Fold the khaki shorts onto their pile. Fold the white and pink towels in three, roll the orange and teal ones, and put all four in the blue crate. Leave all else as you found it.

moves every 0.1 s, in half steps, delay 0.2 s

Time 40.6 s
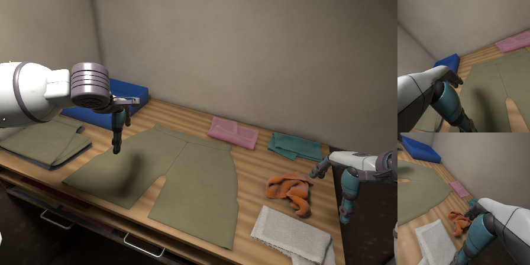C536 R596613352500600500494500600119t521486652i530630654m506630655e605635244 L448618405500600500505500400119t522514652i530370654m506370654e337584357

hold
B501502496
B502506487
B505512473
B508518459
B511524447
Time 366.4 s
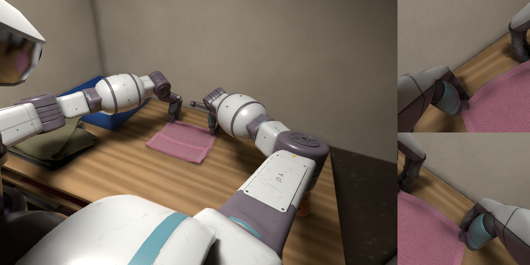C536 R533663484501600497535502594003t524550650i530572653m506574653e567589354 L484664506499600496459496409000t522455654i530435655m505437653e383608411

R492482486506500498500 L494482485507500495500
R492482489506500498500 L495482486505500497500
R492488489504500499500 L496488488503500498500
R496492491503500500500 L499492491
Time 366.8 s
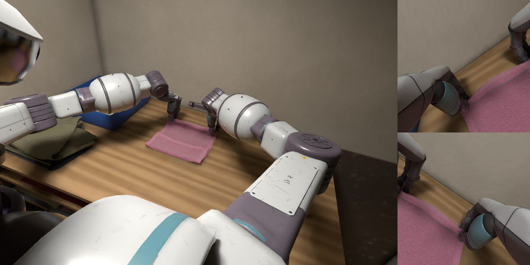C536 R532658481502600503535496594003t524550650i530572653m506574653e571587351 L483659503501600502459502409000t522454654i530435655m505437653e377607410

R499494496503500500500 L499494496502500499500
hold
L500500500
L500500500
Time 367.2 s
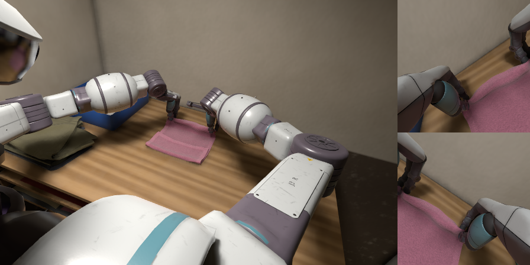C536 R531656479503600506535493593003t524550650i530572653m506574653e573587349 L483657501502600504459505409000t522454654i530435655m505437653e374607410

hold
R500500500
hold
R500498500
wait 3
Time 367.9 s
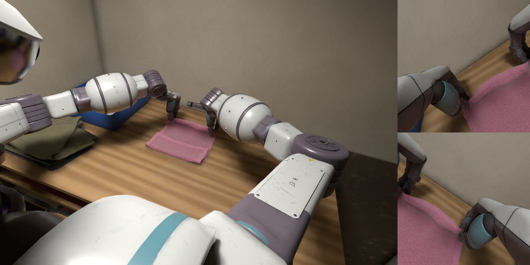C536 R530656479502600506535493593003t524550650i530572653m506574653e573587349 L483656501502600504459505409000t522454654i530435655m505437653e374607409

R499498496502500499500 L499498498
R497494492 L498494494503500500500
R494488485503502498500 L495488489504502499500
R491484480504502499500 L493484483503502498500
R489482474506504498500 L489480478505502497500
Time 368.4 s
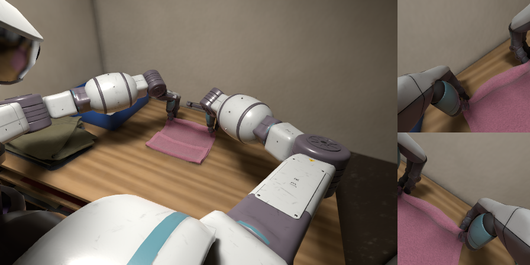C536 R530656479503600507535493593002t524550650i530572653m506574653e574587348 L482656500502600505459506409000t522454654i530435655m505437653e374607409

R489480471506504498500 L490478475508500497500
R485478469505502497500 L489478474508500497500
R488478469507502495500t501525489e518490485 L490478473505502497500
R486478470508502497500e518488485 L486478473505502497500
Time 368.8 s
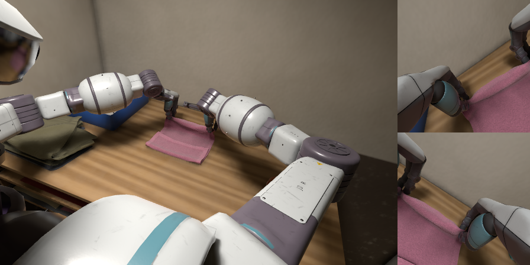C536 R528652475504599511537489592002t524550650i530572653m506574653e577586345 L481653497504600508458509410000t522454653i530435655m505437653e368607408

R485478469506500498500i499480492 L488478472507502495500
R487476468506500498500 L486476470508502497500
R487476468505500497500m500489496 L488476469508502497500t504463484e464494491
R487478468505500497500t502526489 L486478470509502496500e463494489
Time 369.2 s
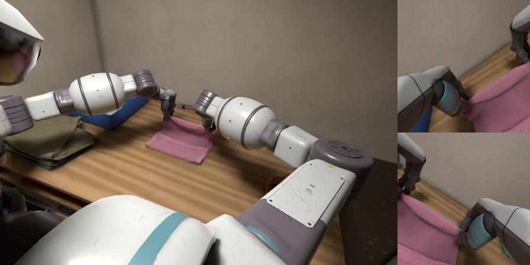C536 R525647467506598517537482591002t524550650i530572654m506574653e582584342 L478647491507599514458516411000t522454653i530435655m505437653e360608406

R488482469507500495500 L485482469509502496500
R485490469508500497500i500480492 L484490467509502496500i498526488
R484498467509500496500t502526488i500478491m501493497 L487500468508500494500
R486506466511500495500e512510482 L485506469511500495500m502509495
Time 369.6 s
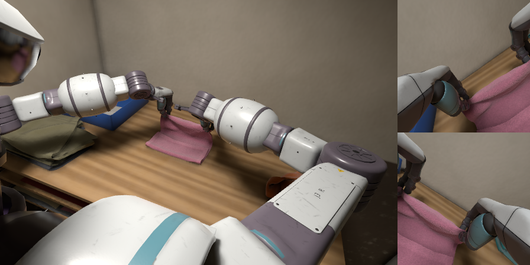C536 R523642462509597521537478590000t524550651i529572654m506569652e585584338 L476643485510597520457522412000t522454654i530434655m505437653e353607403

R486512466513500494500e510512483 L486512466513500494500
R483518466514500495500t502527488e508520484 L483518466514500492500
R482524464514500495500e507528483 L483524466514500492500m500510495
R486524466514500492500e506528484 L484524467514500492500
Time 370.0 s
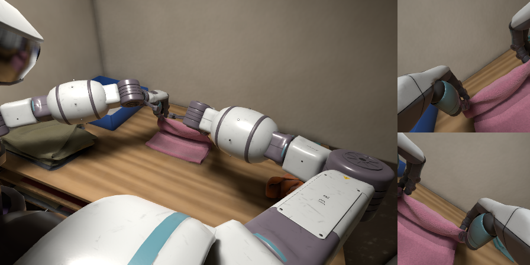C536 R520642454512595530536468588000t524551651i529572654m507568652e587586334 L473643478514595529458532415000t523454654i531434656m506437653e345610398

R487522468514500492500i500477491m500493497e502526486 L485522469513500494500
R486528466513500494500e501528487 L485526469513500494500
R485526469511500495500e501528487 L486524470513500494500
R485526469511500495500t502527488i500476490m500492497e499528488 L488524469511500495500
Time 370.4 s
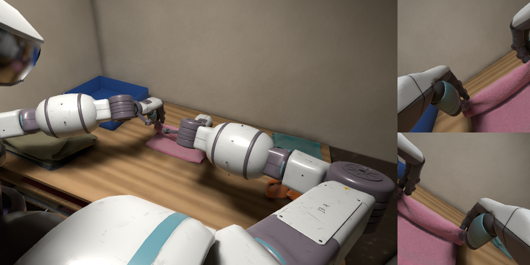C536 R517647447516590539534457584000t524551651i529573654m507568652e589592331 L469647471519591538460542419000t522454654i531434656m505438653e338615392

R486526470511500495500e497528490 L488526472511500495500
R486526470511500495500e497528490 L488528472511500495500
R488526472511500495500t502528487e496526491 L486528473511500495500
R489526474509500496500e496524491 L488526476509500496500
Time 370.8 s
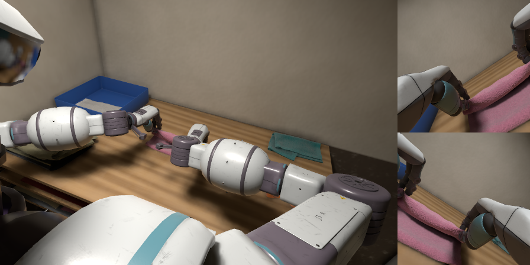C536 R514652441519586547532449580000t524551651i529572655m506567652e589597328 L467652465523586545462551423000t523454654i531434656m505438653e333620385

R491524477508500497500e495522493 L491524480508500497500
R494518485506500498500 L495518486506500498500
R496512491503500498500 L497512492
L500504497502500499500
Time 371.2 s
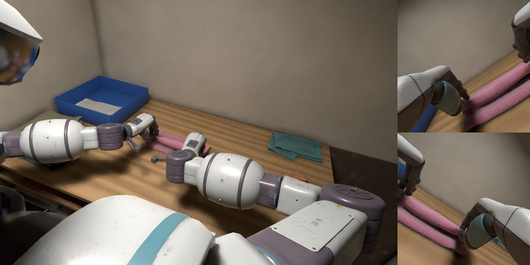C536 R512656436521582553531443576000t523551651i528573655m506567653e588602326 L464657460525582551464557426000t523453654i531434656m505438653e329624380

R500502500 L499502498
hold
hold
hold
